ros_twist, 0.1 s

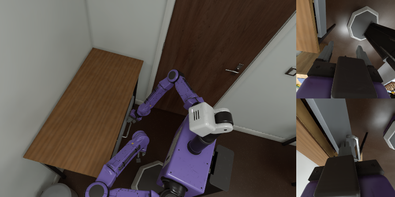R 484 -235 75, 46 24 -86, -86 -11 -49, 1. L 297 23 262, 0 0 -100, -98 -21 -1, 74. Base. Camera 228 375 1365, 13 -56 -82, -90 -41 14

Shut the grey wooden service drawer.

right_twist: {linear: {x: 0.015, y: 0.003, z: 0.000}, angular: {x: 0.00, y: 0.00, z: 0.00}}
right_gripper: {position: 0.006}
left_twist: {linear: {x: 0.000, y: 0.000, z: 0.000}, angular: {x: 0.00, y: 0.00, z: 0.00}}
left_gripper: {position: 0.074}
cmd_vel: {linear: {x: 0.000, y: 0.000}, angular: {z: 0.00}}
